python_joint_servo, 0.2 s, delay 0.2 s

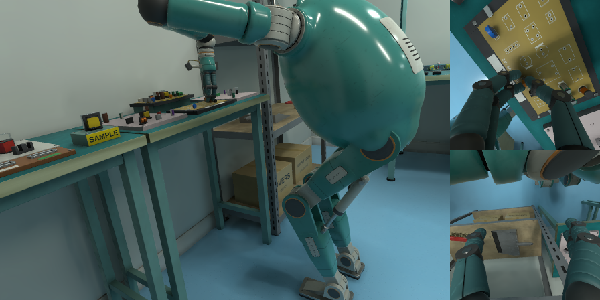R joints 53 110 40 135 -30 113 166, 220 -283 1035, 1 -1 -100, 0 100 -1, 126, tips 0 -75 146, 12 74 147, -12 74 147. L joints 126 81 -87 133 -80 87 45, 391 216 837, -2 13 -99, 84 -53 -8, 1, tips 0 8 147, 12 -14 147, -12 -6 145. Torso joints 330. Base. Camera -321 1001 949, 62 -73 -29, -78 -61 -12
right.servo_j([0.919, 1.915, 0.706, 2.361, -0.530, 1.966, 2.905])
right.gripper.move(0.126)
right.move_thumb(0.000, -0.075, 0.146)
right.move_index(0.012, 0.074, 0.147)
right.move_middle(-0.012, 0.074, 0.147)
left.servo_j([2.201, 1.419, -1.518, 2.322, -1.388, 1.522, 0.794])
left.gripper.move(0.001)
left.move_thumb(0.000, 0.008, 0.147)
left.move_index(0.012, -0.014, 0.147)
left.move_middle(-0.012, -0.006, 0.145)
torso.move(0.330)
base.move(0.000, 0.000, 0.000)

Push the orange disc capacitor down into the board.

right.servo_j([0.919, 1.921, 0.706, 2.362, -0.528, 1.962, 2.905])
left.servo_j([2.212, 1.389, -1.519, 2.311, -1.381, 1.560, 0.812])
left.gripper.move(0.000)
left.move_thumb(0.000, -0.002, 0.140)
left.move_index(0.012, -0.015, 0.147)
left.move_middle(-0.012, 0.004, 0.140)
